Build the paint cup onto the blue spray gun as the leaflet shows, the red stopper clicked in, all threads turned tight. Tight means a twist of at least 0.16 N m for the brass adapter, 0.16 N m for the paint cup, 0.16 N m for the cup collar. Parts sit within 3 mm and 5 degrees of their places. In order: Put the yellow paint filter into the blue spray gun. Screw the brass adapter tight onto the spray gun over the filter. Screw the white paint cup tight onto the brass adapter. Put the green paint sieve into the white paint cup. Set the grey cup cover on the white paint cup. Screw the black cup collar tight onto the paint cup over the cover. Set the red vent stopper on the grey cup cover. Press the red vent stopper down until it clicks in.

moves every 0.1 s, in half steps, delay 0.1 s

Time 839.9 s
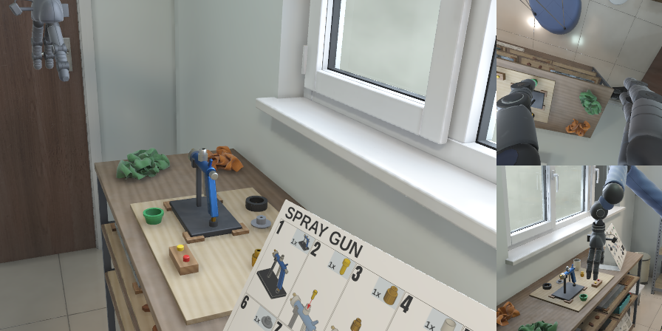C521 R379562574500600501441499581152t500408677i515590678m485590678e440454483

R498498499
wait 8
R498500499t500501500i500499500m500499500
R506504492500496500500t500509500i500491500m500491500
R519510482500492500500t500512500i500488500m500488500
R532518470500488500500t500511499i500489499m500489499
R541524461500484500500t500508499i500490499m500490499
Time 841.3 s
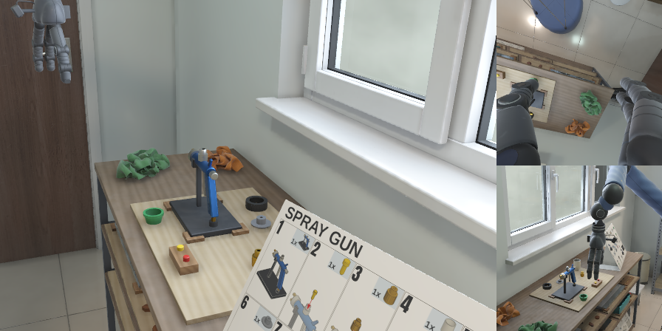C521 R383565570500600500437499577135t500420677i515578678m485578678e445455480

R550528454500478500500t500506500i500489500m500489500e544508458
R555534448500476500500t500506500i500488500m500488500e549508454
R562538442500474500500t500506500i500488500m500488500e554512447
R568540438500472500500t500507500i500488500m500488500
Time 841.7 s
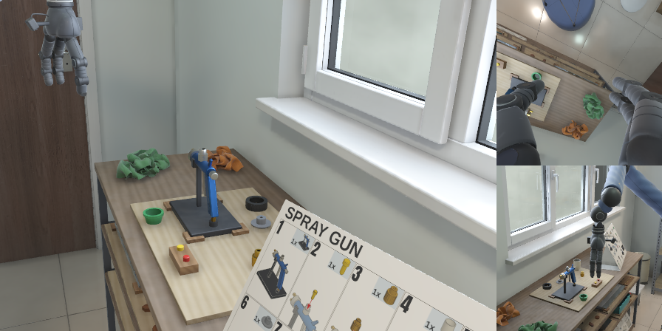C521 R394571561500600501426499567115t500428677i515565678m485565678e455457469

R574544434498470499500t500508500i500488500m500488500
R578546431498468499500t500509500i500488500m500488500e557518435
R580548430498466499500t500509500i500488497m500488497e554518430
R582550427500464500500t500509500i500488491m500488491e554522425
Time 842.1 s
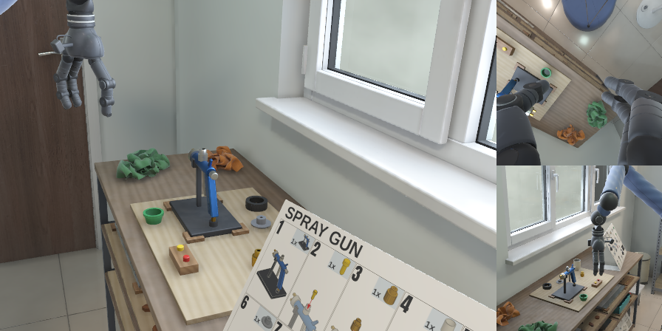C521 R412581546499600500412499547090t500437677i515551678m485551678e468461454

R582550427500464500500t500509500i500487484m500487484e552526425
R583550425499464497500t500510500i500488486m500488486e551528424
R582552427499466497500t500511494i500489491m500489491e546530424
R581552428498466499500t500512489i500490497m500490497e542530422
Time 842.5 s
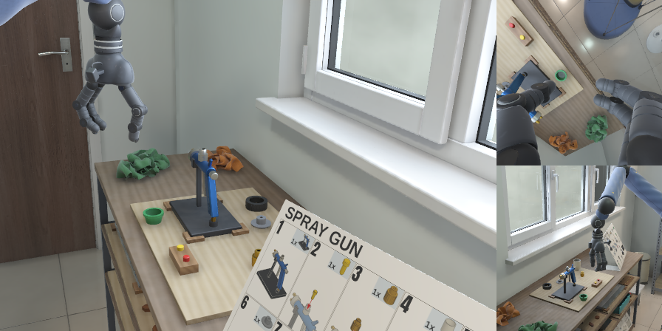C521 R431593530499600501402499522061t500449677i515533662m485533662e479467437

R580550430498466499500t500512485i500488499m500488499e540532424
R578548431501466498500t500512488i500495500m500495500e535532424
R574546434501468498500t500509493i500495500m500495500e532532427
R571546437499470497500t500507497e530534432
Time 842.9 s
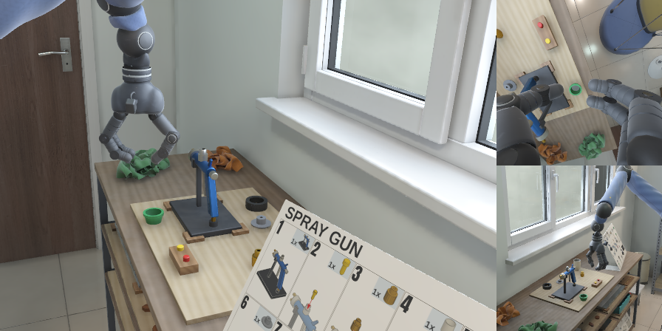C521 R449604515499600501400499496034t500466660i515523660m485523660e487473420

R565544441499474497500t500506499e524534439
R558538447498476499500t500505500e520530443
R550534454500478500500t500502500e515526450
R543530462501482498500t500506498i500496498m500496498e515526456
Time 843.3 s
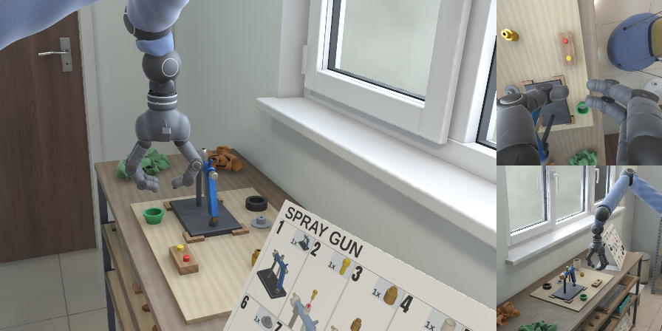C521 R463614502499600500403499476024t500473659i515520660m485520660e491480407

R532524470499486497500t500504500i500499500m500499500e522544464
R524520480499490497500t500505499i500497499m500497499e526552465
R512516488t500509496i500493497m500493497e518540479
R502508496t500501501i500502501m500502501
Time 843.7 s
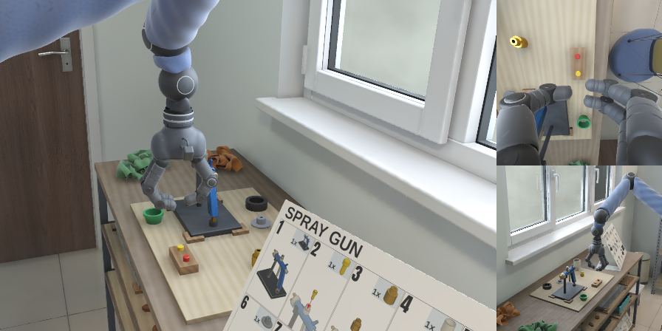C521 R471620496500600500406500467016t500479657i515518659m485518659e495488401

R497502501
hold
R497498501500500500500
hold
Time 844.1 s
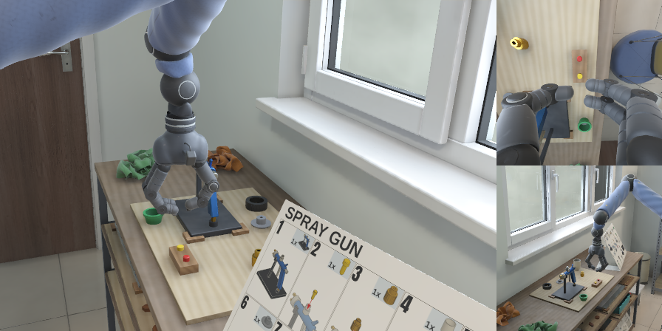C521 R471621496500600500406500467018t500479659i515520660m485520660e495488401

hold
hold
R496496500
R493494501
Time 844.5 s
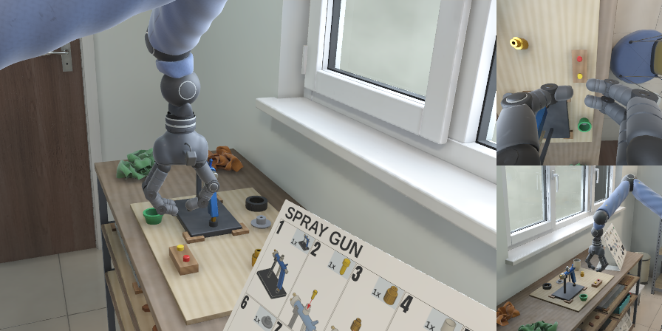C521 R471621496500600500406500467018t500479659i515520660m485520660e495488401

hold
hold
hold
R497514501
R497532501
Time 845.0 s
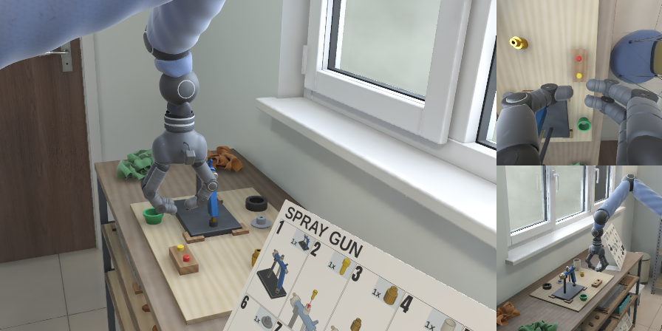C521 R470621496500600500406500467018t500479659i515520660m485520660e496489402

R497546501
R497552501e513534515
R497548503e513532515
R497540503e511528509
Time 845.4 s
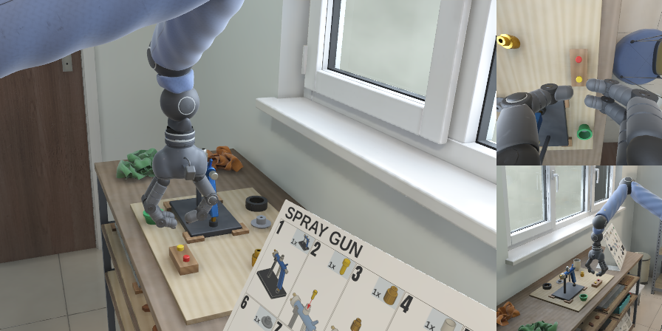C521 R470633497500600500406500467018t500479659i515520660m485520660e498496406

R496526500
R496514500
R497502501
hold
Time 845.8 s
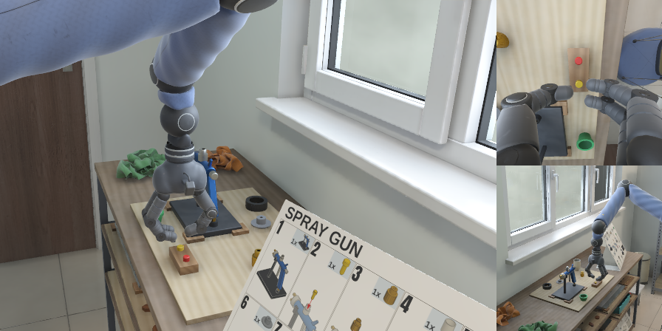C521 R470637497500600500406500467018t500479659i515520660m485520660e499498407

hold
R500504500
R502512501
R502520501
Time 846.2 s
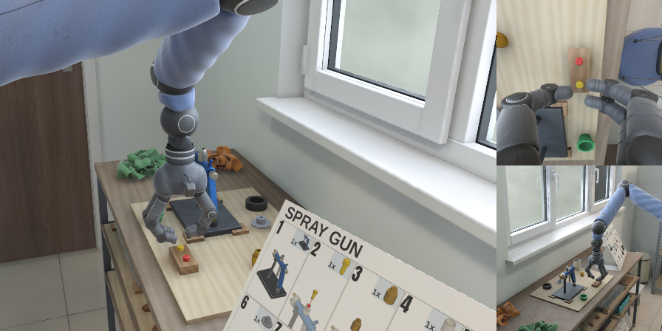C521 R471639497500600500406500467018t500479659i515520660m485520660e500499407

R499524502
R497524501502500501500
R497518501e511536490
R498512499e512540488
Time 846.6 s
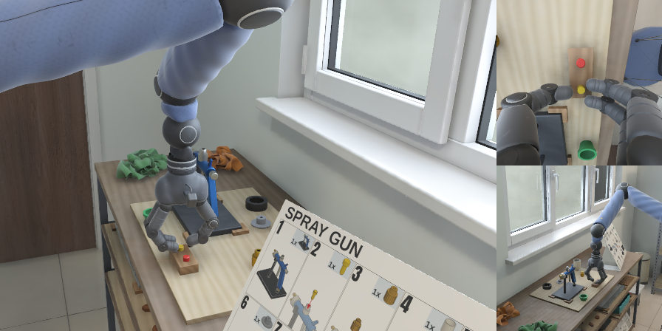C521 R471644497499600500406500467018t500479659i515520660m485520660e501504407

R498508499e508532491
Re505520493
hold
Rt500499500
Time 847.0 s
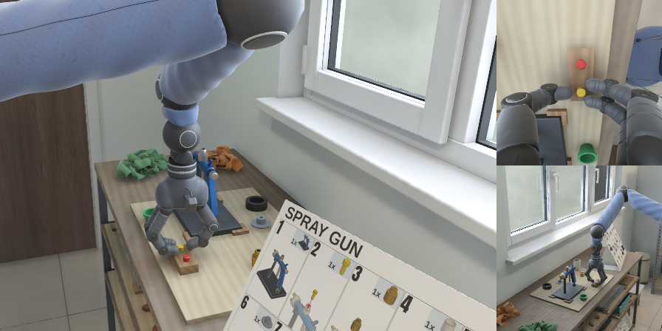C521 R471645497499600500406500467018t500479658i515520660m485520660e503508406

hold
Rt500504500i500496500m500496500
Ri500495500m500495500
Rt500504500m500495500
Rt500503500i500495500m500495500
Rt500503500i500495500m500495500
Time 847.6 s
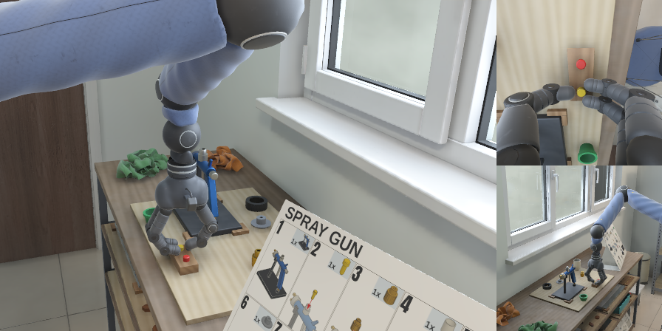C521 R471645497499600501406500467010t500483658i515515660m485515660e503508406

Rt500503500i500495500m500495500
Rt500503500i500495500m500495500
Rt500501500i500495500m500495500
Ri500500499m500500499
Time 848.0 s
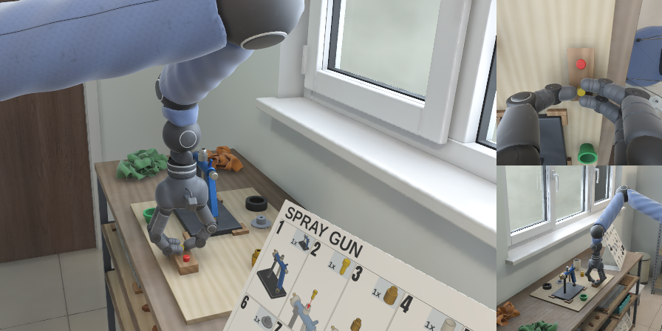C521 R471645497500600501406500467002t500485658i515510660m485510660e503508406

R497500501t500500499i500501499m500501499
hold
Rt500501500i500499500m500499500
hold
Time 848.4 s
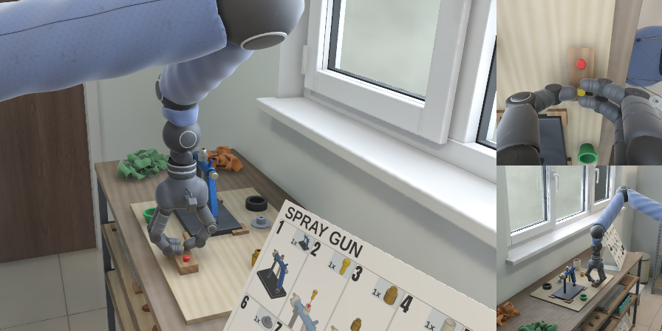C521 R471645497499600501406500467002t500486658i515510659m485510660e503508406

hold
R497492501
R497484501
R497476501
R498472499
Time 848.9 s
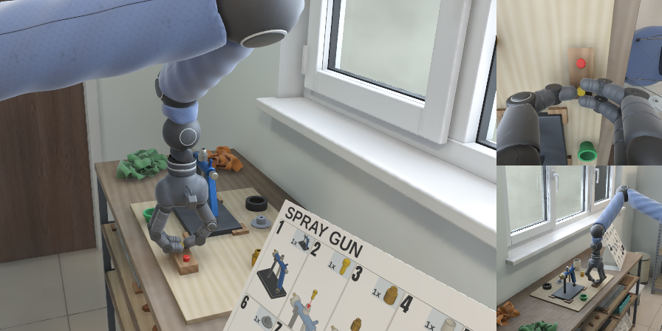C521 R471642497500600501406500467002t500485658i515510660m485510660e502507405

R498472499
R497474501
R497482501
hold
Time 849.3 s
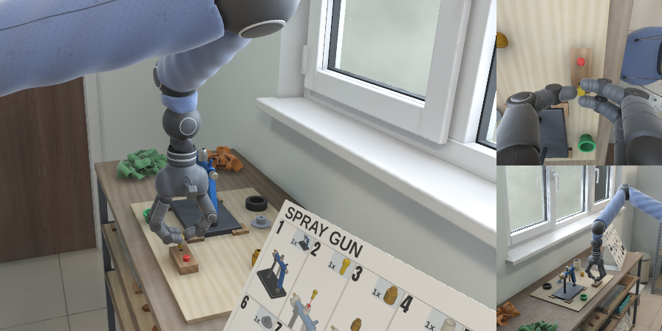C521 R471638497500600501406500467002t500485658i515510660m485510660e501504404

hold
hold
R496484509500494500500
R496470520500490500500
R497458531499486497500
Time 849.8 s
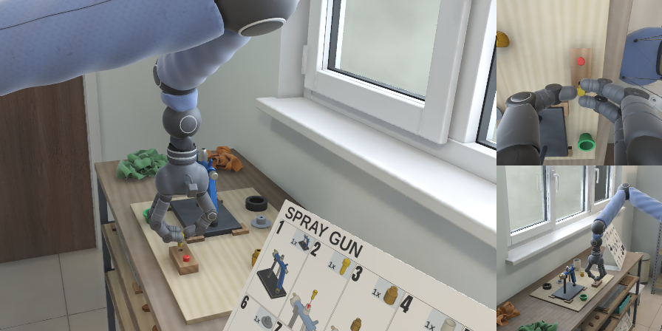C521 R471636498499600501407500464002t500485658i515510660m485510660e501502405

R498450539499480497500e489466526
R499438548500476500500e484458528
R499432552500474500500e483458530
R499428556500472500500e483460534
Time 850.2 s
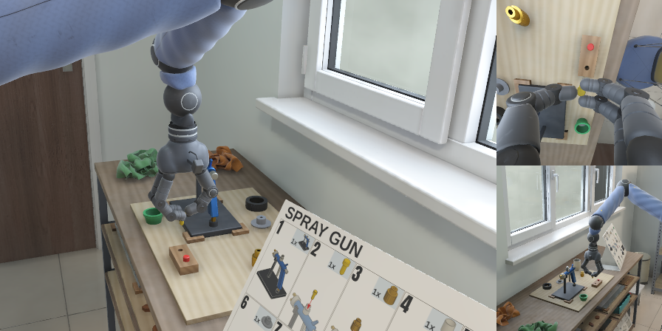C521 R471625507500600501413500450002t500485658i515510660m485510660e497493412

R502428562500470500500e481458540
R505426570500468500500e476456544
R505428570500468500500e475460548
R506432570500468500500e475464548
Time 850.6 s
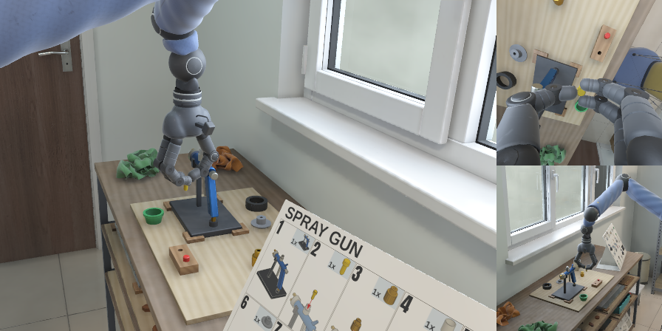C521 R472609521500600500427500432002t500485658i515510660m485510660e492483422

R510438572500470500500e475466552
R511444570501472498500
R512448568501472498500
R510458561500474500500
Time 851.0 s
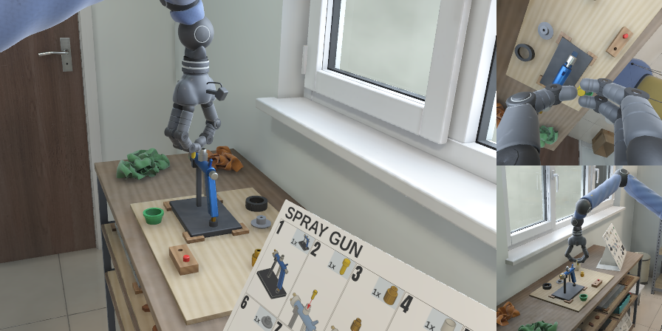C521 R475596536500600500444500417002t500485658i515510660m485510660e486476434

R508466556502478501500
R507474544503484499500
R505482533501488498500
R501494518
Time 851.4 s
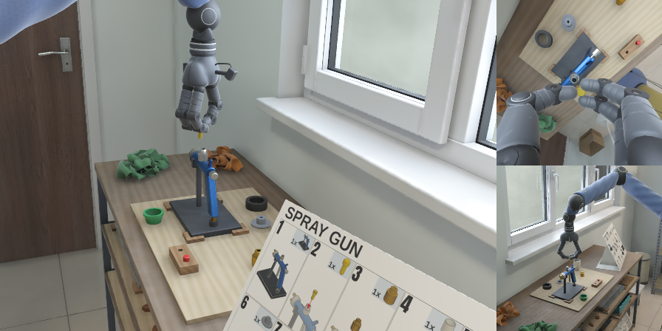C521 R477590547499600500458500409002t500485658i515510660m485510660e482473441

R498502506
R498504499
hold
hold
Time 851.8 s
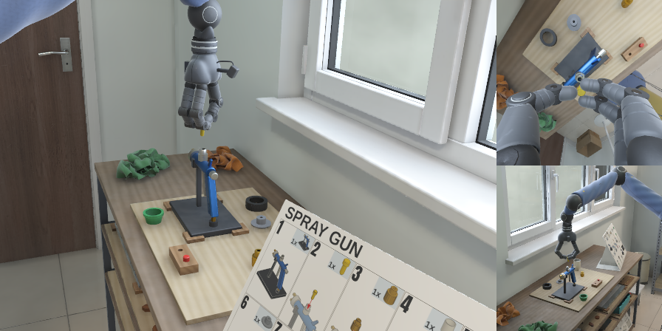C521 R477590548500600500459500409002t500485658i515510660m485510660e482474442

hold
R497502501
R497508503
R497514503
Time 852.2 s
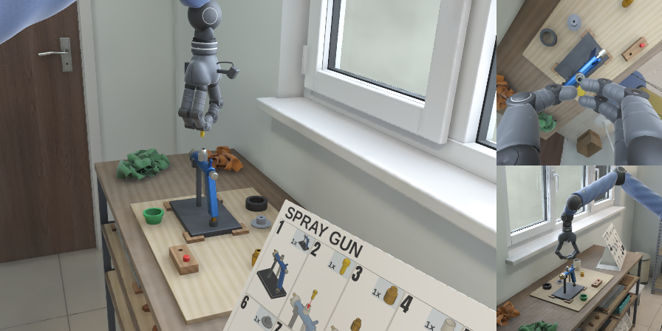C521 R477592549500600500459500409002t500485658i515510660m485510660e482474443

R497518501
R497520501e505512504
R499518502
R497514501
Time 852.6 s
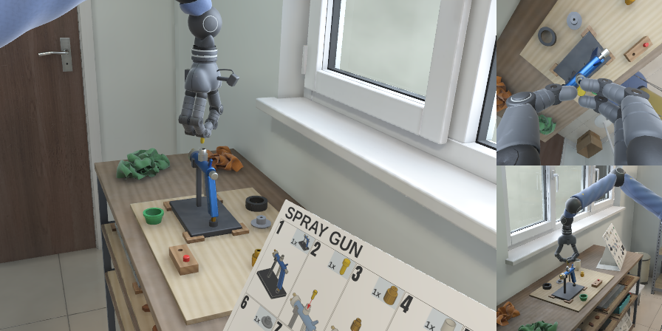C521 R478596549500600500459500409002t500485658i515510660m485510660e483476444

R497512501
R497508501
R497506501
R496504500
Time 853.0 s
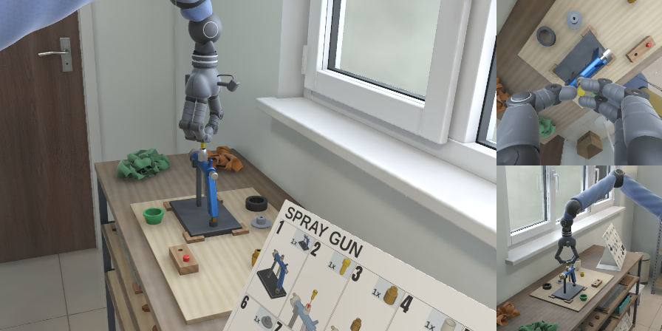C521 R478599549500600500459500409002t500485658i515510660m485510660e484478444

R496504500
hold
hold
hold
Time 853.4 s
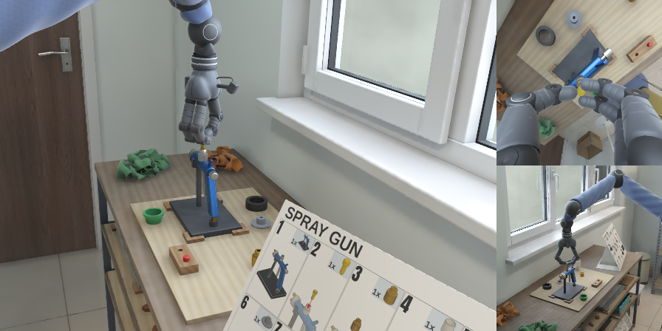C521 R477599549500600500459500409002t500485658i515510660m485510660e484478444

R498502499
R498506499
R497508501
R497508501
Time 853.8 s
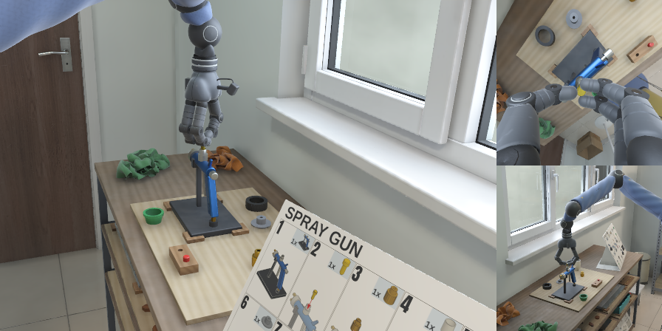C521 R478601549500600500459500409002t500485658i515510660m485510660e484479445

R496510500
R496512500
R498508499
R498504499
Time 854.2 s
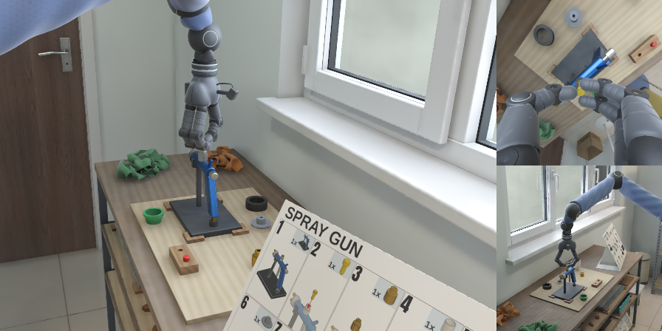C521 R478604549500600500459500409002t500485658i515510660m485510660e485481445

hold
Rt500499500i500501500m500501500
Rt500497500i500502500m500503500
Rt500496500i500504500m500504500
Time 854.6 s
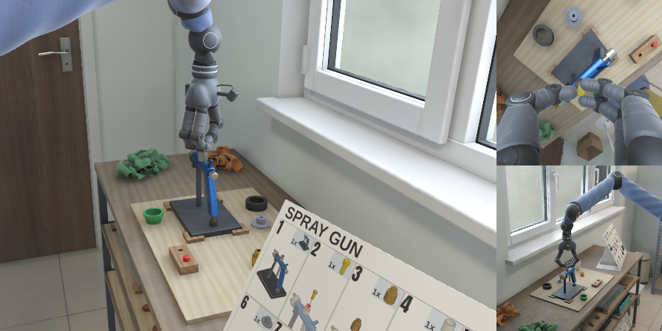C521 R478604549500600500459500409004t500484658i515511660m485511660e485481445

Rt500495500i500505500m500505500
Ri500507500m500507500
Ri500505500
hold
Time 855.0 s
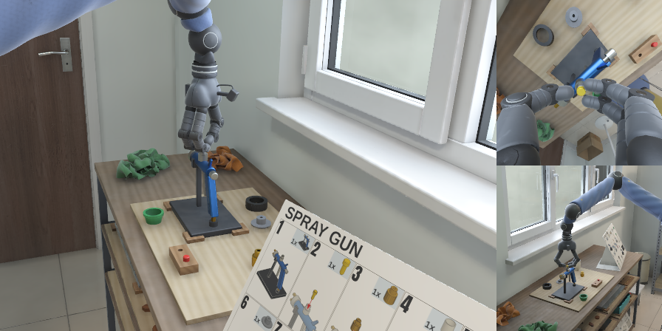C521 R478604549500600500459500409015t500480658i515518660m485518660e485481445

hold
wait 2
R497490501
R496482500
R496476500
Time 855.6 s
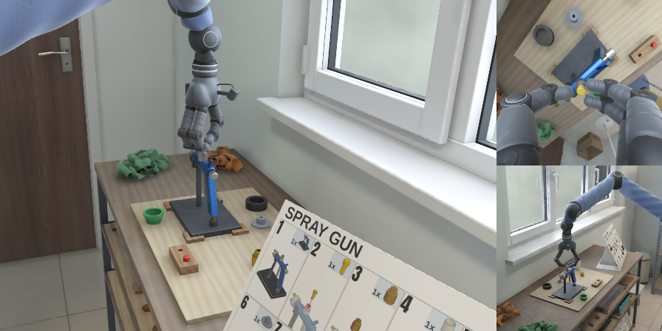C521 R478602549500600500459500409017t500479658i515519660m485519660e485480445

R498474499t500496500i500504500m500504500
R507478490500494500500t500494500i500507500m500507500
R515486476500490500500e501490477
R523498462500484500500e505492467
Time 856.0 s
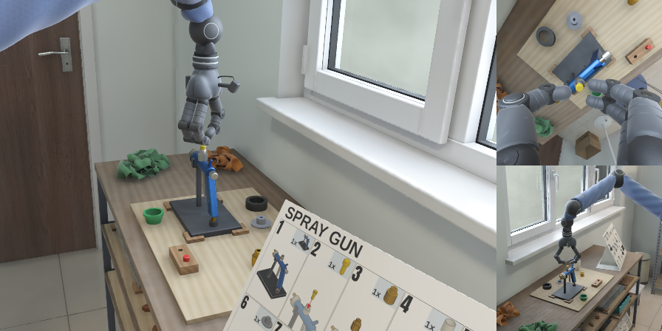C521 R479598546500600500462500407027t500474658i515524660m485524660e484477441

R527508453500478500500
R534520443497476501500
R539530436497474501500
R541540431498470499500
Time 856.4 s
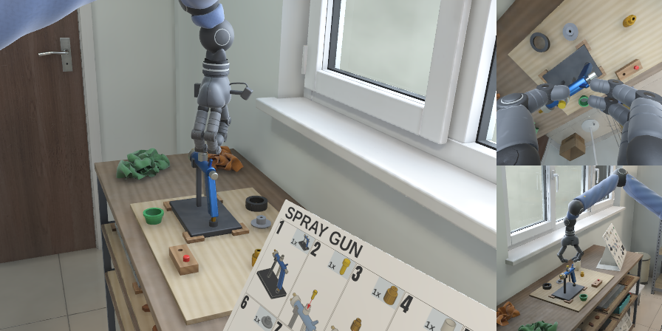C521 R488604532499600499483499402030t500473658i515526660m485526660e487478431

R543544427498468499500
R543550425498466499500e533546445
R543554425496466498500e535554445
R544558423496468498500
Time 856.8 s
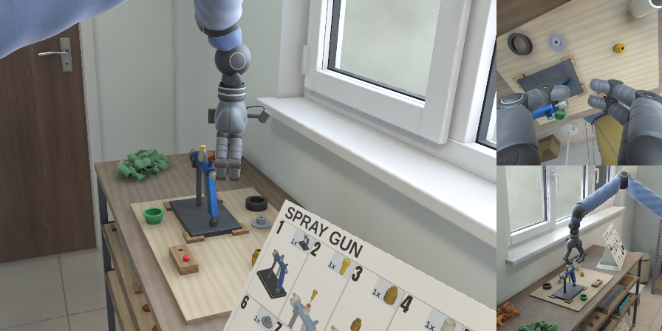C521 R499616516500600497508497400030t500473658i515526660m485526660e493485419

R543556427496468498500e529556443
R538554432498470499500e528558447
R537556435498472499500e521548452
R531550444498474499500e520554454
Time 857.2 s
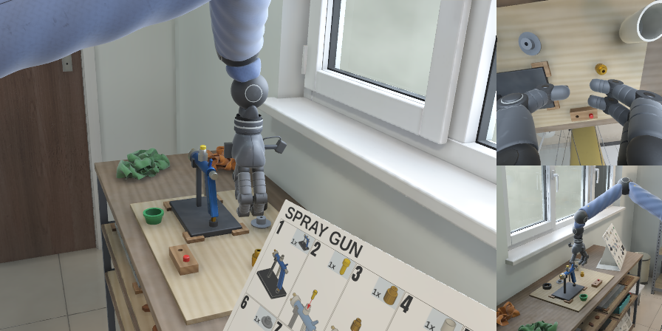C521 R507627502501600496528496404030t500473658i515526660m485526660e498495407

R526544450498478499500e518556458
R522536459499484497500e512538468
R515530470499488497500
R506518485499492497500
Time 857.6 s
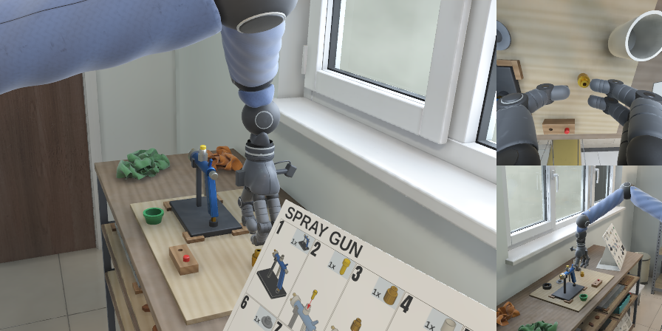C521 R513636493502600495540495409030t500473658i515526660m485526660e501503399

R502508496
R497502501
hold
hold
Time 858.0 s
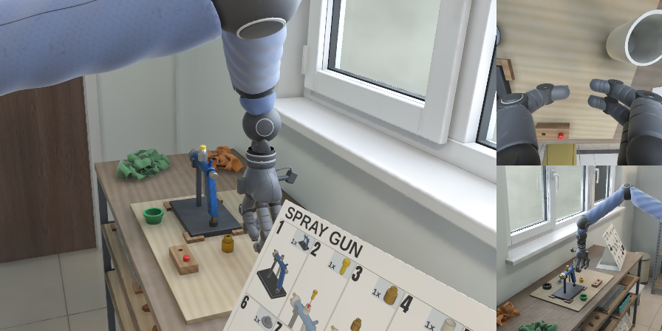C521 R513638493503600495542494409030t500473658i515526660m485526660e501504399

hold
R484496511500484500500
R468494523500466500500
R457492534500452500500
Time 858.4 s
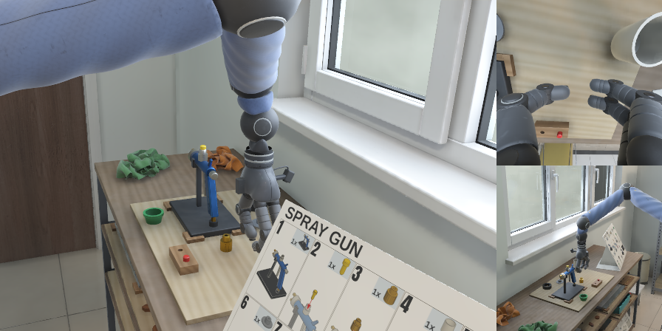C521 R509638496504600495556494418030t500473658i515526660m485526660e501503402

R453490538500444500500
R450492539500440500500
R451494538500442500500e504514526
R457496534502450501500e506524520
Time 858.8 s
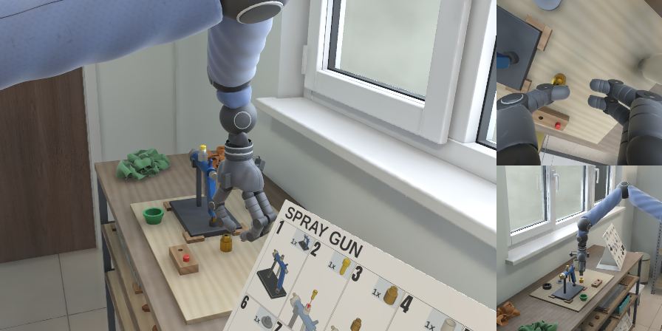C521 R500637503505600497583494445030t500473658i515526660m485526660e501502409

R467500527502460501500
R480502515500476500500
R491504505
hold
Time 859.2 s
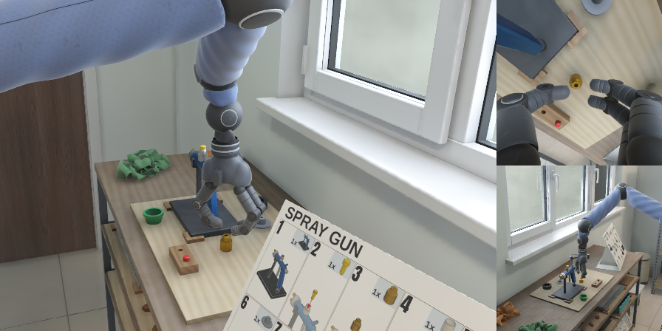C521 R496638507506600498593494463030t500473658i515526660m485526660e501503413

hold
hold
R495498502
R494502504
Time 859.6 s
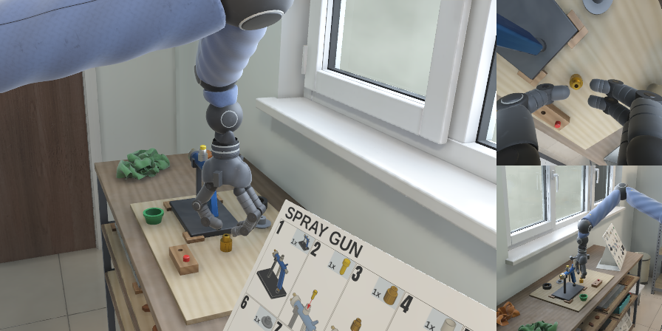C521 R495638507506600498592494462030t500473658i515526660m485526660e501503413

R492508503
R492514503503500499500
R495522502
R496528500
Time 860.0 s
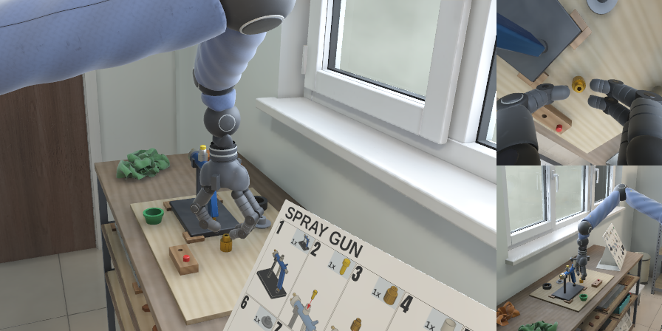C521 R495642508506600499592494462030t500473658i515526660m485526660e502506413

R497528501
R497524501
R497516501
R498508499
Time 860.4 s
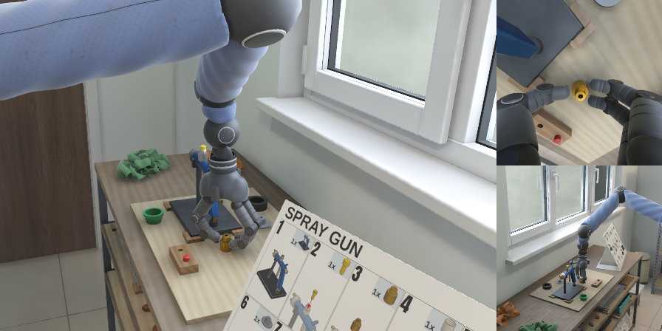C521 R494647508506600499592494462030t500473658i515526660m485526660e502509415

hold
R497498501
Rt500506500i500496500m500496500
Rt500507500i500495500m500495500
